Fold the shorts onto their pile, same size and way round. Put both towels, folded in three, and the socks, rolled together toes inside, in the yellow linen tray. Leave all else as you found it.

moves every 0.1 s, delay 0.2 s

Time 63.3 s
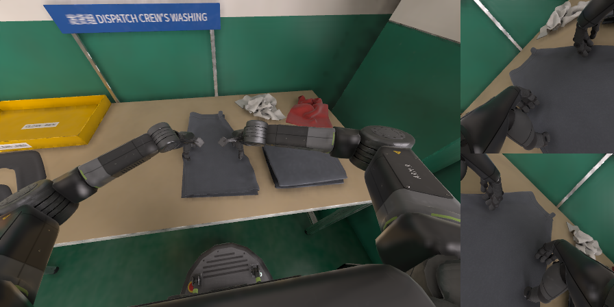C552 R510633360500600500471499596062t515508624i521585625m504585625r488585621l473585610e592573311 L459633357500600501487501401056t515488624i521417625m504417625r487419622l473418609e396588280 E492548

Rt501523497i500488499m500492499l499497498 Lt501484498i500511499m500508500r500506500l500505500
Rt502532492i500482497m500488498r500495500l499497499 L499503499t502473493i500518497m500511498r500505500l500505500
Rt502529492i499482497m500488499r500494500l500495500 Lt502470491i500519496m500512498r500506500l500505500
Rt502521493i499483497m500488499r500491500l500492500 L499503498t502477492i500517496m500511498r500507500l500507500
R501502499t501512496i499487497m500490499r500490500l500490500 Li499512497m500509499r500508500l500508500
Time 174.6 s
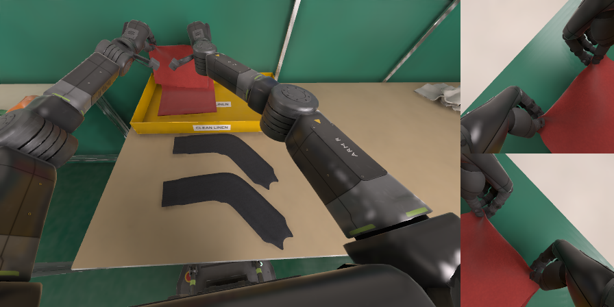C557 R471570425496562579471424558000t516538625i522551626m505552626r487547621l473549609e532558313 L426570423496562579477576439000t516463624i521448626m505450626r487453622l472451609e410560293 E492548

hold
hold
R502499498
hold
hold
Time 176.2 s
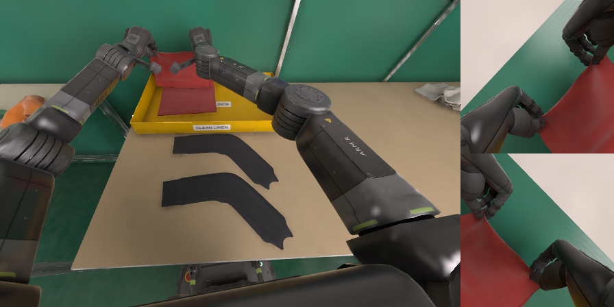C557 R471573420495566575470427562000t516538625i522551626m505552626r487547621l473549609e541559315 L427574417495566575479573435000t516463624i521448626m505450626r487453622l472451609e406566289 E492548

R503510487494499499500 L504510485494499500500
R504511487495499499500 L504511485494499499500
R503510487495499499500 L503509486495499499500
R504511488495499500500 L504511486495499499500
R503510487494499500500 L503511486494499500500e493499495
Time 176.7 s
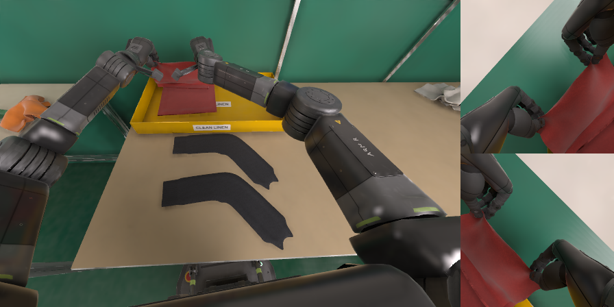C557 R473580413494572569468433567000t516538625i522551626m505552626r487547621l473549609e547561316 L428580409494573568481566428000t516463624i521448626m505450626r487453622l472451609e401570285 E492548

R504511487494499500500 L503511485494500500500
R503510487494499499500 L503509486495500500500
R503511487495499499500e506500500 L503511486495499500500
R503510488495499500500 L503510486494499499500
R503510488494499500500 L503510486494499499500
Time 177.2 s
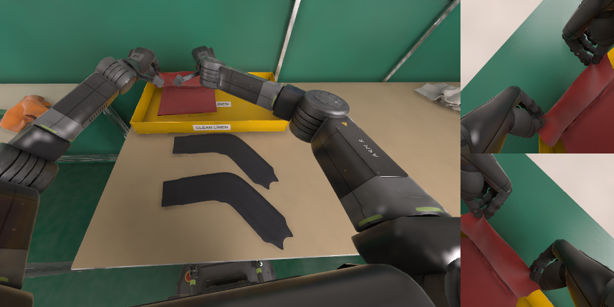C557 R474586407493579561467440573000t516538625i522551626m505552626r487547621l473549609e552563316 L429586402494579561482560422000t516463624i521448626m505450626r487453622l472451609e397571282 E492548

R503511487494499499500 L503511485494499500500
R503510487495499499500 L504511485495499500500
R503510487495499499500 L503510486495499499500
R503510487494499500500 L503509486495500499500
R503510486494499500500 L503510486494500500500
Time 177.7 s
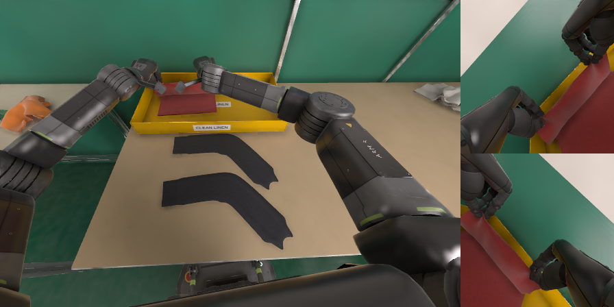C556 R475592401494584554465447577000t516538625i522551626m505552626r487547621l473549609e556564316 L430592396493584554484552416000t516463624i521449626m505450626r487453622l472451609e394573279 E492548

R503510487494500499500 L503510486494499500500
R503509488495500499500 L503509487495499499500
R502508489496499499500 L502508488495500499500
R502506491497499500500 L502506491496500500500
R502504494497500500500 L502503494
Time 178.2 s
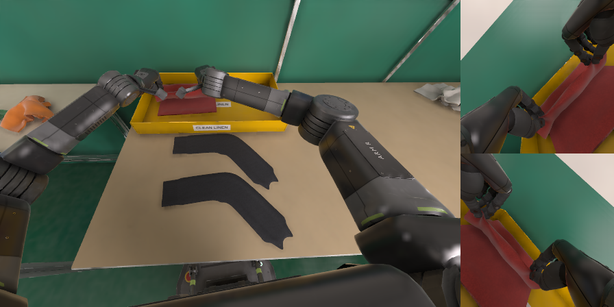C556 R476598395494589546464455582000t516538625i522551626m505552626r487547621l473549609e559565316 L431598389494589546486545412000t516463624i521449626m505450626r487453622l472451609e392574277 E492548

R502501497 L502501496499500500500
hold
hold
hold
hold
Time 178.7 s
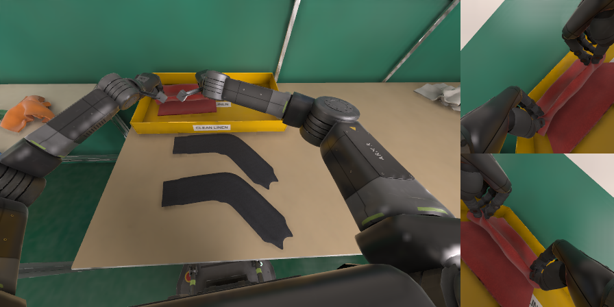C556 R476601392494591542463459583000t516538625i522551626m505552626r487547621l473549609e560566316 L432601386494591542486541410000t516463624i521449626m505450626r487453622l472451609e391574276 E492548

hold
R500499499 L501498500
R500499500 L500498501
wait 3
R502500497 L502500496499500500500
R502502494498499500500e502498500 L503502494498499500500
R503505491497499500500e503498501 L504504491497499500500
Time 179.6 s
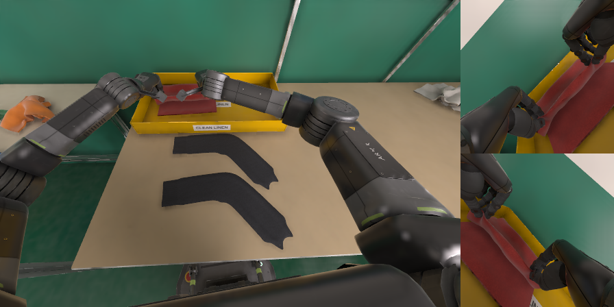C556 R476601392494591542463459583000t516538625i522551626m505552626r487547621l473549609e559566316 L431601386494591542486541410000t516463624i521449626m505450626r487453622l472451609e391574276 E492548

R504505490496499499500 L504506489496500500500
R504508489496500499500 L503508488496500500500
R503507489495499499500 L503507488496499499500
R503509489494499499500 L503508488495499499500
R504508489494500499500 L503508488494500499500
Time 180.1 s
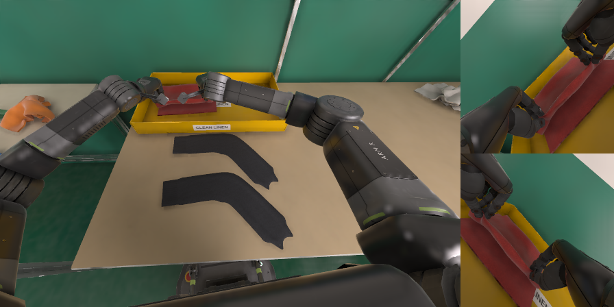C557 R477603388495593537462464585000t516538625i522551626m505552626r487547621l473549609e561565316 L433604382494593537487536408000t516463624i521449626m505450626r487453622l472451609e390575275 E492548

R503507490495500500500 L503507490494500500500e499496500
R502506492495500500500 L502506492495500500500
R502505494496500499500 L502504494496500499500
R502504495497500499500 L502504495497500499500
R501502496 L501502497498500500500
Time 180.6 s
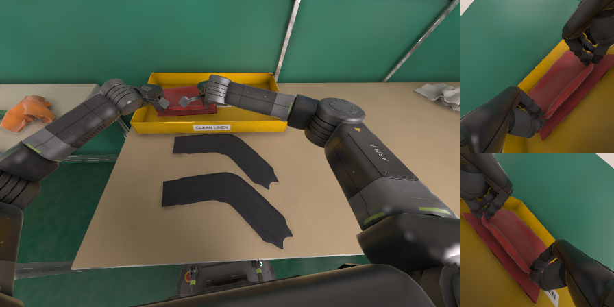C556 R478608383495596528461472588000t516538625i522551626m505552626r487547621l473549609e563567315 L434608377495596528488528405000t516463624i521449626m505450625r487453622l472451609e389574274 E492548

R501500498 L501500498
hold
hold
R501499498499500500500t503530486i497483492m499492495r500503501l499502501 L501498499499500500500t503471487i498517493m500506496r500498500l500498501
R501498498498500500500t501510495i499502500m499505499r499512502l497510502 L501498498498500500500t501489495i500500498m499493499r500489501l498489502
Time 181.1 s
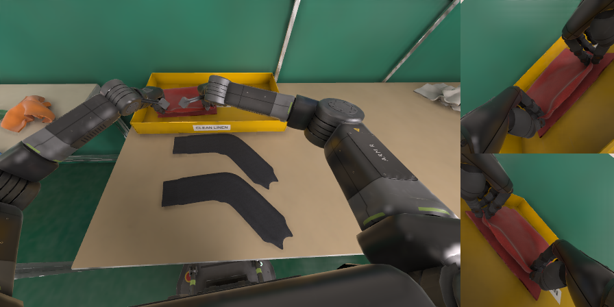C556 R478610382496597526460475588000t516538625i522551626m505552626r487547621l473549609e563567315 L434610375496597525488525404000t516463624i521449626m505450625r487453622l472451609e389574274 E492548

R501498497497500500500t499487500i500519500m499516500r499521501l497524502 L501498497498500499500t499512500i500482501m499480501r498472502l499478501
R501498497497500500500t499477500i499522500m501520500r500523500l500524500 L501498497497500499500t499521500i499478500m499475501r499474500l500476500
R501498498497500499500t499474501i498521499m501517500r501515499 L500497497497500500500t499525501i498479499m500481500r501482499l501485499
R501497498497500499500t500486500i499512499m500512500r501509499l502507499 L501497498497500500500t500514500i499487498m500490499r502493498l502493499
R501497497497500500500t500497500r500506499l501505499 L501498497498500500500t500504500i500495499l501495499
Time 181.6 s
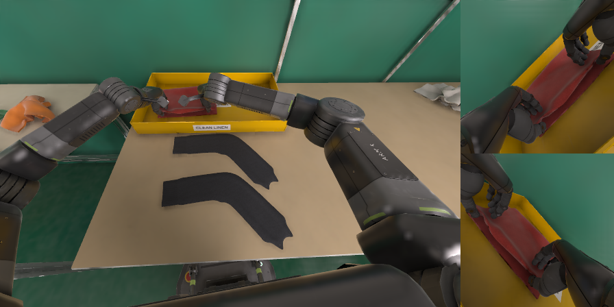C556 R478610381496598522460479589030t515524625i522570626m504569626r487569622l471572611e563566315 L434609375497598522489521403031t515476624i522431626m504429626r486427623l471428611e389574274 E492548

R501497497497500500500i500501500 L501498497497501499500t500499500
R501497497497501500500r500503500 L501497497497501499500
R501497497497501500500 L501497498497500500500
R501498497497500500500 L501498497498500500500
R501498498498500499500 L501498497498500500500
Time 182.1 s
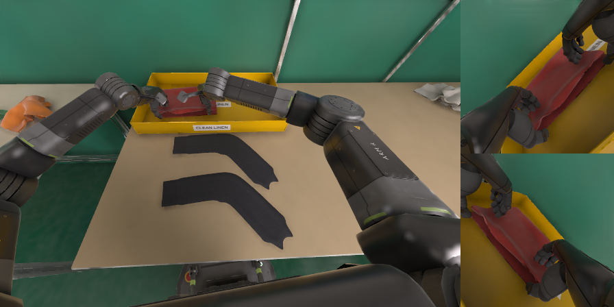C556 R478609380497599516461484591045t515517625i521577626m504577626r487577621l472579609e562565316 L434609373498599517488516402045t515483624i521423625m504423625r488423622l472421610e389572275 E492548

hold
L501498499499500500500
hold
hold
R501490499t500498500i500502500m500502500r500502500l500503500 L501488499t500502500i500497500m500497500r500497500l500497500
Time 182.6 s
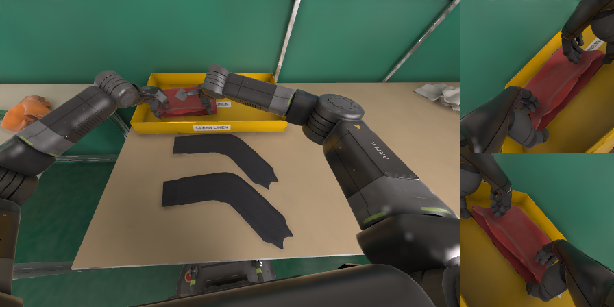C556 R478609379498599514461486591045t515517625i521577626m504577626r487578622l472579609e561565316 L434609373498599514488514402045t515483624i521423625m504423625r488423622l472421610e390572275 E492548

R501478499 L501477499
R501464499t500498500r500502500 L501464499t500502500i500498500m500498500
R501460499e499478503 L501461499
R501464499499500500500e498479502 L501464499
R502473499 L501473498499499500500
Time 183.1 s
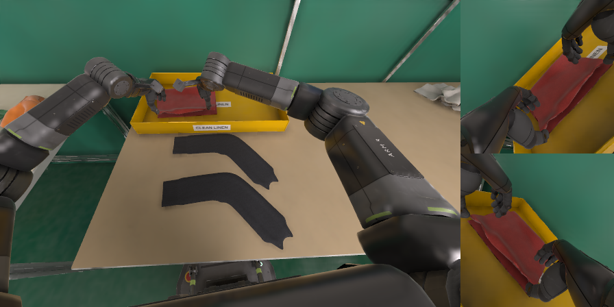C556 R478599379498599514461486591049t515515625i521579626m504579626r487579622l472582609e561561316 L434599373498599514488514402049t515485624i521421625m504421625r488420622l472418610e389569276 E492548

R505481497498501500500 L498480496498499500500
R511485494497502500500 L496485493497498499500
R517487491497502500500 L492487489497498499500
R522489488497502500500 L490488484497498500500e491491492
R528490485497502500500 L487489479497499500500
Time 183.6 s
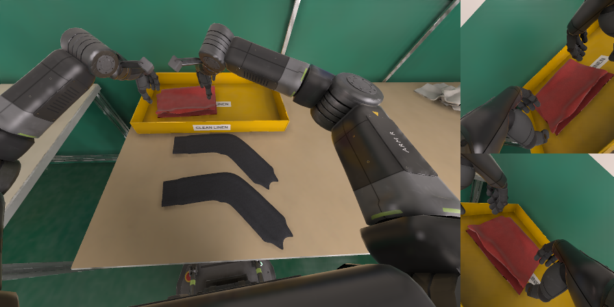C557 R481588378499599511463490592049t515515625i521579626m504579626r487580622l472582609e562554317 L433588371499599511490511401050t515485624i521421625m504421625r488420622l472418610e389563277 E492548

R532490482497502500500 L485490476497498500500
R538492480497502500500 L482492472497498499500
R542493478496502500500e539497490 L479493469497498499500
R547494475496502499500e542497487 L476494466496499499500
R549494473496502499500e545498483 L476494464496499500500
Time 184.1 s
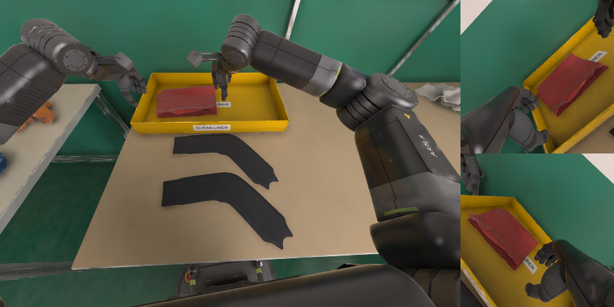C556 R496584369499600506466494594049t515515625i521579626m504579626r487580622l472582609e576553315 L424584359499600506493506400050t515485624i521421625m504421625r488420622l472418610e382560270 E492548

R548497473e543500481 L476496465497498500500
R544498476497501500500 L478497468498498500500
R534499481497501500500 L483499475498499500500
R525499487 L488499482498500500500
R514500493 L494499490
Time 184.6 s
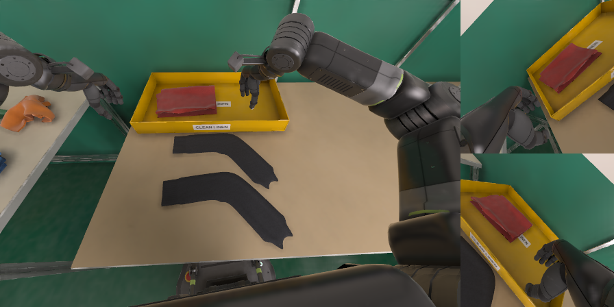C556 R519582357499600501468498595049t515515625i521579626m504579626r487580622l472582609e598552306 L412581342500600502496502400050t515485624i521421625m504421625r488420622l472418610e372558255 E492548

R506499497
hold
hold
hold
R500496499 L501495498
